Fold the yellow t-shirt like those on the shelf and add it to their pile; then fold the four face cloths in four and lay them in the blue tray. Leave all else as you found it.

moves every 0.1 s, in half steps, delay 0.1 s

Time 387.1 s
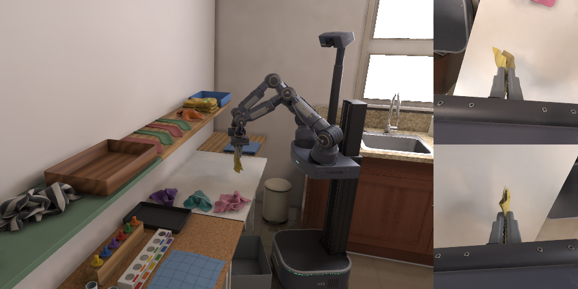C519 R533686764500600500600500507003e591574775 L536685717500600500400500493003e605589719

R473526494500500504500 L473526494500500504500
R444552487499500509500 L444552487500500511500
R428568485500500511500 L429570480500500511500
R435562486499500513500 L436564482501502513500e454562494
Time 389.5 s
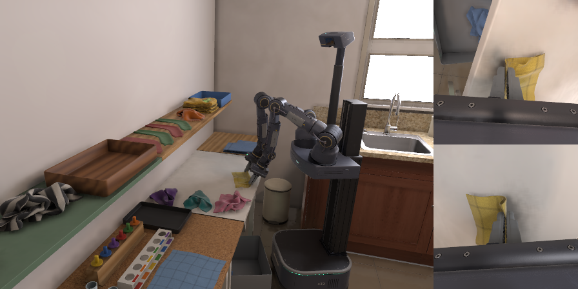C519 R553732764453588497588547506003e573603754 L556732717454589497412454494003e590602711

R502498499
hold
R502498499500500500505 L501500497500500500505
hold
R502498499500500500509 L502498499500500500509
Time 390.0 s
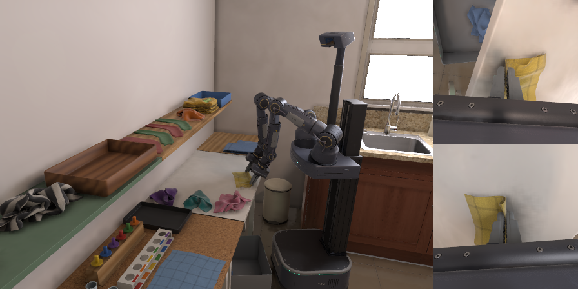C519 R553732764453588497588547506003e573603754 L556732716454589497412454494012e590603711

L502498499
L502498499499500503497
hold
L502500499500500500500
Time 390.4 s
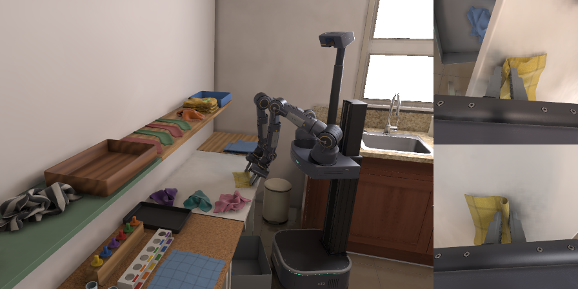C519 R553732764454589497588547506012e573603754 L556732716453588497412453494012e590603712

L502500499502500499509
L502498499500500500500
hold
hold
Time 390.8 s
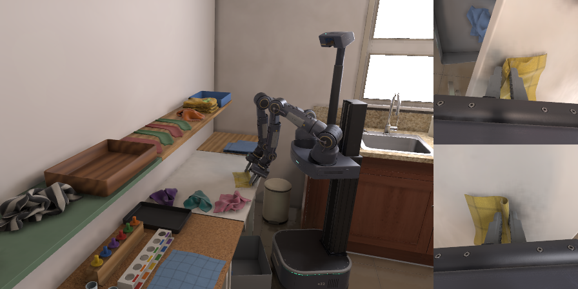C519 R553732764454589497588547506012e573603754 L556732717453588497412453494012e590603712

hold
R500500500500500500506 L502500499500500500506
hold
R502498499
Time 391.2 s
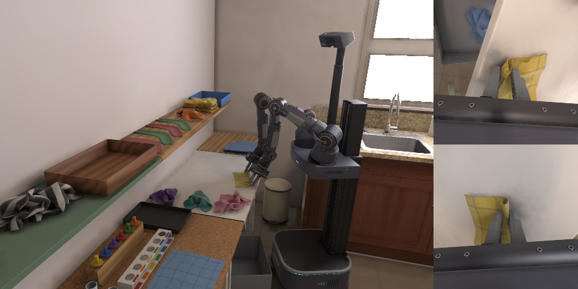C519 R553732764454589497588546506012e573603754 L557732717453588497412453494018e590603712

hold
hold
hold
R502498499500500500503 L502496499500500500503
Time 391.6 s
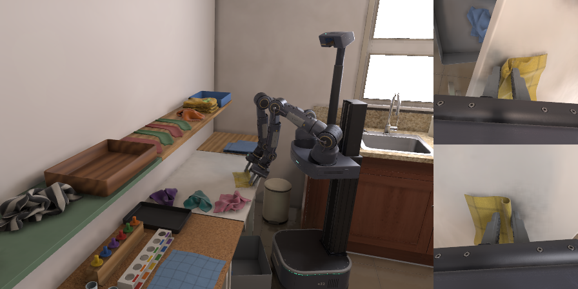C519 R553732764454589497588546506018e573603754 L557732717453588497412453494018e590603712

R504492500 L504492498
R508486499500500500503 L508486499500500500506
R511482500 L513482499
R513480499500500500511 L513478499502500499511
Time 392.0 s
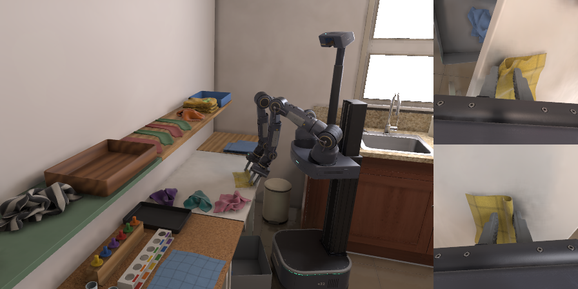C519 R554730764454589497588546506024e573601755 L558730716453588497412453494024e591600712

R518462501500500489500 L515462500502500488500
R522444500500500480500 L520446500500500480500
R518456501502500484500 L517456504502500484500
R509480501 L510480502
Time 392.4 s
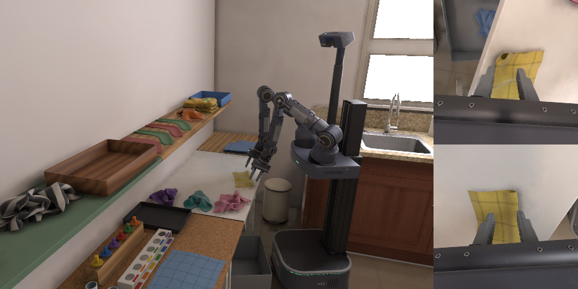C519 R558722764462593497592538506035e579590758 L561722717462593498408462494035e599591714

hold
hold
hold
hold
R499498492497514497504 L497484484499500494503
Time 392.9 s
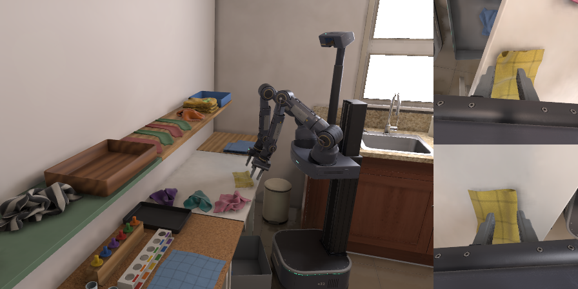C519 R558722764462593497592538506035e579589758 L561722717463593498408462494035e599591714

R493498483495528493509 L494468470500500489504
R491496478494536492500 L489456463501500487500
R493496479494536492505 L491458463501500487506
R494496481492538492500 L489456463501500487500
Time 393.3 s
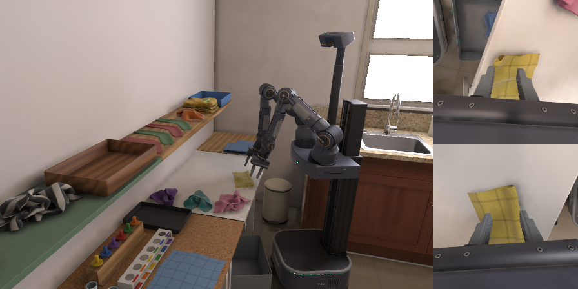C519 R556721761467594502593533484048e581588754 L559714710471596498405471494041e604585715

R493496479492538492504 L491458463501500487500e522484506
R491494480493536494500 L491458463501500487500e516486502
R493494479495536493504 L491458463501500487504e512488497
R494496481494536492500 L489458463501500487500e506488493
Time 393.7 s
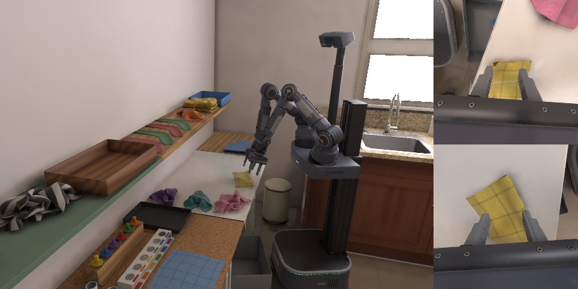C519 R554721757472596504588528462056e583587749 L557707704479598499402479494045e608582715

R493496479494536492504 L489458463501500487500e502490490
R492496482493536494500 L491458463501500487500e499490487
R493496479493536494504 L491458463501500487504
R494496481494536492500 L491458463501500487500
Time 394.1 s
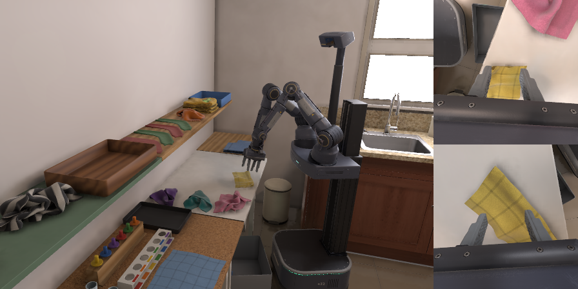C519 R553720753479597506577521439064e585587744 L554698697488599500401488494049e608579712

R491494480494536492505 L489458463501500487500
R491494480492536492500 L491458465501500487500
R493496479493536494504 L492460466500500489500
R496496480495534493500 L497474477499500494500
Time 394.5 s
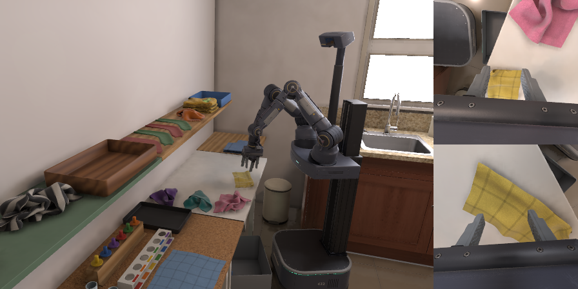C519 R551719748487599506557513419073e587588738 L552689688499600500400499494049e607577708

R493496479494536492504
R491496480492536492500
R491496480492536492504 L501500502
R493494479493536494500
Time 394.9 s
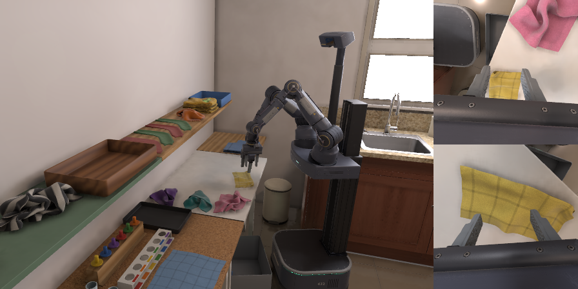C519 R549719745493600505538507408081e588590734 L552688687500600500400500494049e607577707

R492494477493536494504
R493496479494536492500e497510493
R494496481494534492500e494512496
R497498488496522495500
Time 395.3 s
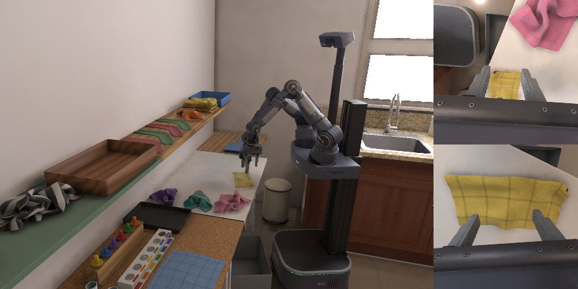C519 R547718740500600501510501401085e588592732 L551688687500600500400500494049e607577707

R500498496
hold
hold
hold
